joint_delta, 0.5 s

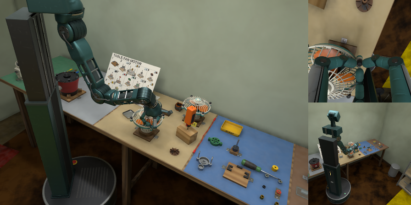R joints 32 20 95 37 -97 121, 475 -169 934, 0 0 -100, -79 -62 0, 15, tips 0 -16 136, 13 8 137, -14 8 136. Torso joints 763. Base. Camera 325 -1122 1747, 13 82 -56, 99 -11 7

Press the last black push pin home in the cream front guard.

R499500509500493506485t500510500i490494500m509495500 B500500500
